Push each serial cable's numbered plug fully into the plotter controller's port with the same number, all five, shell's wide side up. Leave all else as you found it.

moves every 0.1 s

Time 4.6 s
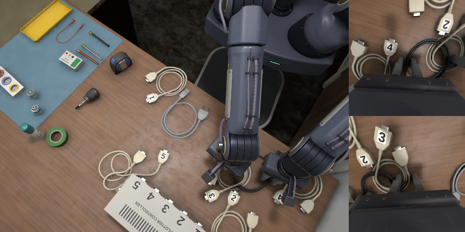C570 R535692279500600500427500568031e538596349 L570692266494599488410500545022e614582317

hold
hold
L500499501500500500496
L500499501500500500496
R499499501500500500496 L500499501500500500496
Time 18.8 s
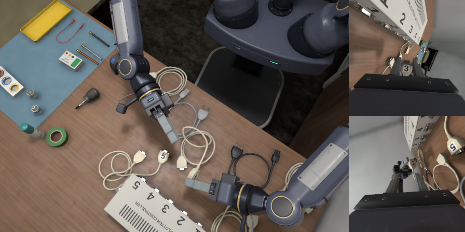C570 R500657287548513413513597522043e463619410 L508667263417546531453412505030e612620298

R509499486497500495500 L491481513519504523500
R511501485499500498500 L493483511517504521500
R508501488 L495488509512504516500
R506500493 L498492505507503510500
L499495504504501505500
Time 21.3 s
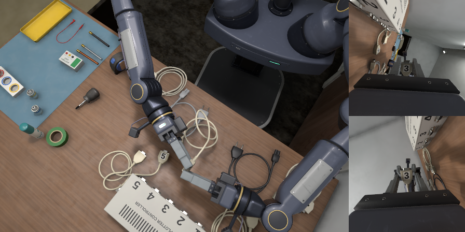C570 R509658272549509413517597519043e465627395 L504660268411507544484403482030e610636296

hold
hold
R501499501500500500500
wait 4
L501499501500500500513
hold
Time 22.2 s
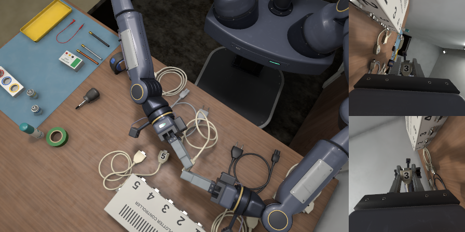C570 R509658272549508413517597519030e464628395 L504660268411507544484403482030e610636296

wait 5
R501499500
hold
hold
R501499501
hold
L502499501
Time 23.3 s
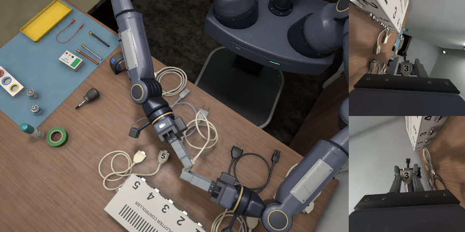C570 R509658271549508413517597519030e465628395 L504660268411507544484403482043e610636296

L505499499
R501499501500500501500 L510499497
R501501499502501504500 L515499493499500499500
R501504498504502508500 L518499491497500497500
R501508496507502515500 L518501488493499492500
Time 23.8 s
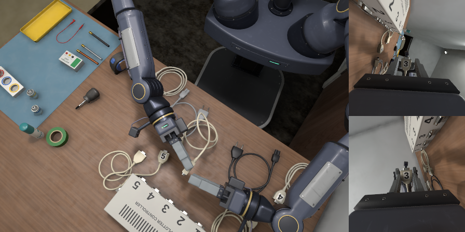C570 R509659271546515413511597522030e465625395 L510660265411510544481403484043e613635296

R500511495510503520500 L516503488488498487500
R500512494512503524500 L514502487484498482500
R500513495513502526500 L514500485482498479500
R499513495514501527500 L517498482481498478500
R498512495515500526500 L522499481481498478500
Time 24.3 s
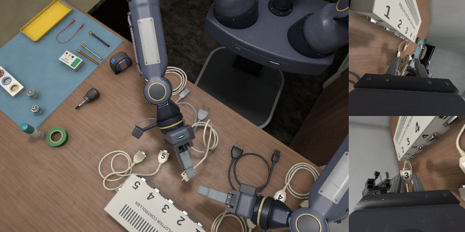C570 R509666268532547418475588540030e479599384 L516661257418546534454412508043e614619297

R498512495515499525500 L527503479481499477500
R497511496516498525500 L530508478482500477500
R497512497517497524500 L534513477483500476500
R498511497518496524500 L538516476483500476500
R498513497519496523500 L539516477484501477500
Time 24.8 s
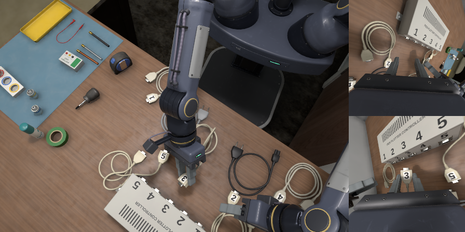C570 R507672265509577436441556559030e516581366 L532666245444582512423444531043e610609302

R498512497520495523500 L536514479486502479500
R498513498521494522500 L528510485490501484500
R497513499521493520500 L519506490493500490500
R497515498518494516500 L509502496497500495500
R496515497514496512500
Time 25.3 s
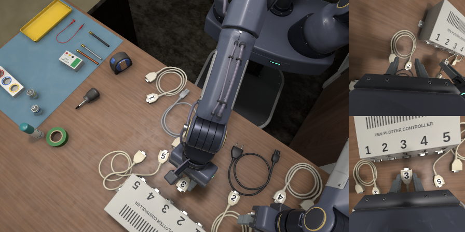C570 R506678263482593468422507563030e540591351 L545670237466594499413469540043e608606303

R495517496509498507500
R495517496504499503500
R495514497
R498508498
R499504500500500500500
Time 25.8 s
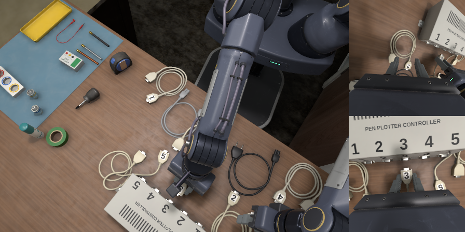C570 R504685261478594473421500562030e541601346 L545670237466594499413469540043e608607303

R500501500
L501499501
hold
hold
hold
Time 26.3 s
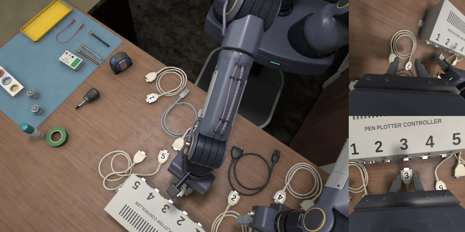C570 R503685261478594473421500562030e540601346 L545670237466594499413469539043e608607303

hold
hold
hold
L499500503
R499499502
hold
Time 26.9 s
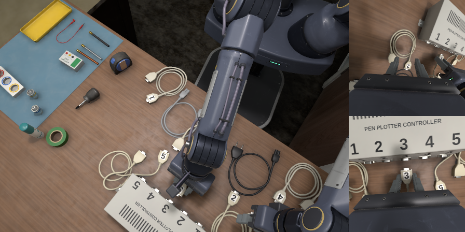C570 R503685261478594473421500562030e540601346 L544671237466594499413469539043e608606303

hold
hold
hold
R499499499
R497499497500499500500
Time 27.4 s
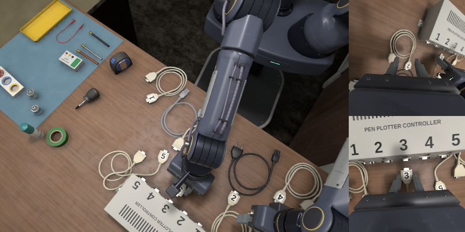C570 R503685260478594473421500562030e540601346 L544671237466594499413469539043e608606303

R494499495
R493499494
R494499495
R497500496
R498499498500500501500
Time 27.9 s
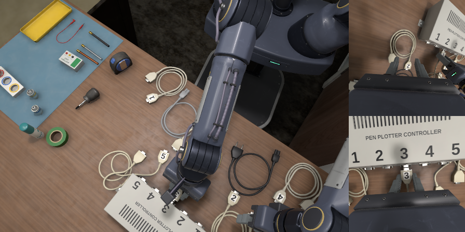C570 R500685257479594473421500561030e537605344 L544671237466594499413469539043e608606303

R498499498
R497499498
R496499497
R495499495498500501500
R495499494
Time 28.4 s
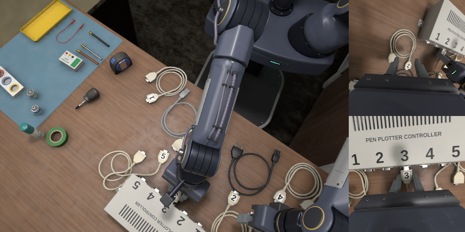C570 R500685257478594474421499561030e537607344 L545671238466594499413469539043e608607303

R494499494
R494499494
hold
hold
R498499499
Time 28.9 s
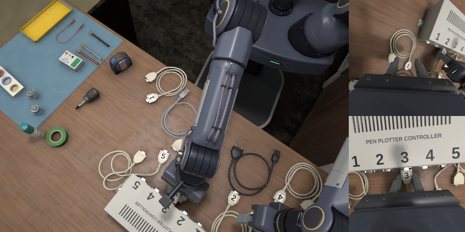C570 R499685256478594474421499561030e536609343 L545671238466594499413469540043e607607303

R501499502499499500500
R501499503
L500498502
hold
hold
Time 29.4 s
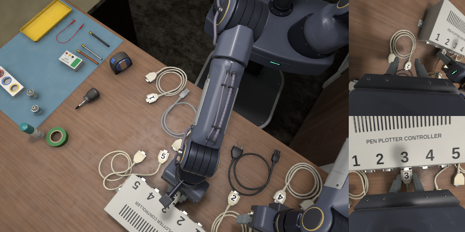C570 R499685256478594472421499561030e536607344 L544671237466594499413469539043e607607303

R501499502501500500510
R501499502501500500509
hold
hold
hold
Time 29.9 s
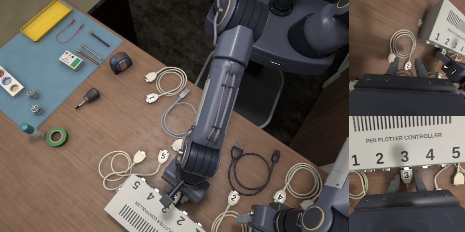C570 R500685256478594473421499561039e536607344 L544670238466594499413469539043e608606304

R500499502
hold
hold
hold
R501495502 L495496506499500499495
R502489504 L489492512498500498500
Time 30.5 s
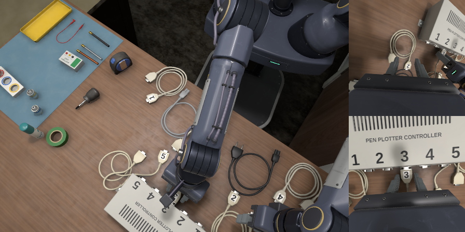C570 R500685256478594473421499561039e537607344 L544670238466594499413470539043e607606304

R502481508499498499500 L479487522497500497500
R500475512499496499500 L472485530496499496500
R491471517498490497500 L464485536495499495500
R481472522498483496500 L460486539495499495500
R471477526496476494500 L459490540495498495500e474490521
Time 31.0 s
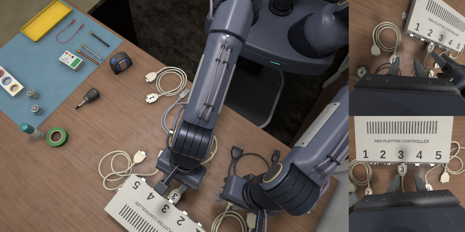C570 R498674262484594469415502553039e532593351 L531664251472596493411478540038e599595313

R466482529495472494500 L458494541495498495500
R463488530493471494500 L459500541495499494500
R464492530491470494500 L459505541495499494500
R464493530489470495500 L460511540495499495500
R464492530488471496500 L462517537495499495500
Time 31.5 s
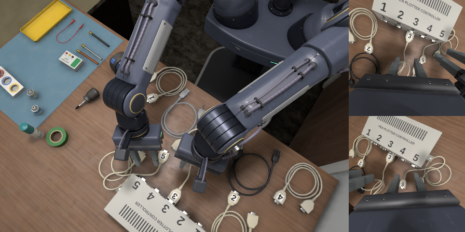C570 R479667278514589456401516499039e504586369 L508665273483597483408491539038e583595326

R465490530487472496500 L465525534496499496500
R464488530486473497500 L468532531496499496500
R466487529485474497500 L476533525497499497500
R469487527485476498500 L483531518498499498500
R477490521488482498500 L492522509
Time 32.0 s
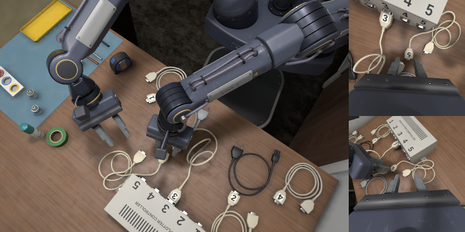C570 R462662291539577449412515456039e483595383 L494678287490597477408499538038e568607335

R486492514491488499500 L497512505
R495496507 L501504502
R498498503 L501502501
R501499500500500500500
hold
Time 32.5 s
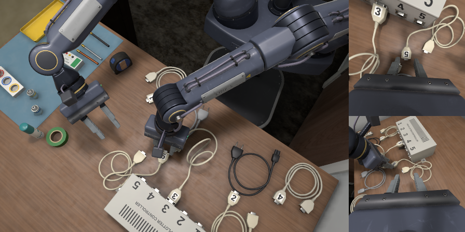C570 R457660296547571447419511442039e479599385 L492684288490597476407500538038e567609335

hold
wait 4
R503499500 L503499500
hold
L503499500499500500500
R502499500
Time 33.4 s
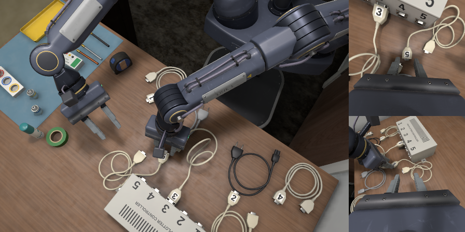C570 R457660296547571447419511442039e479599385 L492684288490597476407500538038e567608335

hold
hold
L501502500
L501505500
L502510500
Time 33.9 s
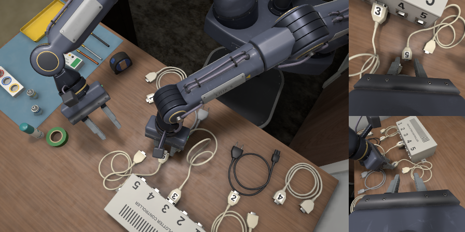C570 R457660296547571447419511442039e479599385 L492685288490596476407500538038e567609335

L502513499
L502514499
L501511500500501500500
L501507500
L502503500
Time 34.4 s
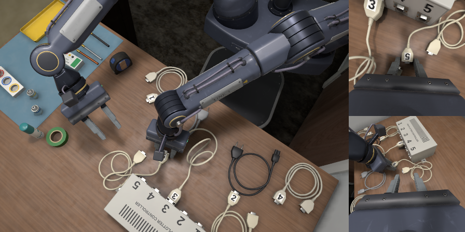C570 R457660296547571447419511442039e479599385 L492691288490597476408500539038e566612335

hold
L502499501
hold
L501499501500500500483
hold
hold
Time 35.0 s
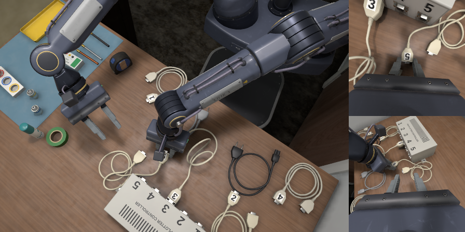C570 R457660296547571447419511442039e479599385 L492691288490597476408500539031e566612334

hold
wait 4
R501498500500500500504 L502495501
L502489501
L501481501502499503500
R502499501499499500500 L500477501504498506500
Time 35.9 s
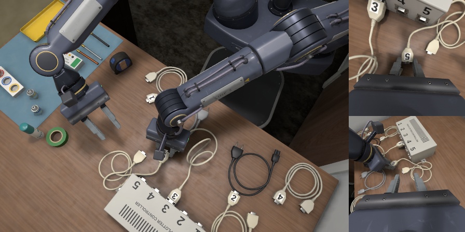C570 R457660296547571447419511442043e479599385 L492688288489597477408499538030e567610334

R504499501497497500500 L500477501509496512500
R507498502493495500500 L500479502513495517500
R511497502487490500500 L500481502517494521500
R513496503481486500500 L500482503519494522500
R516496503477484499500 L499483503521494522500
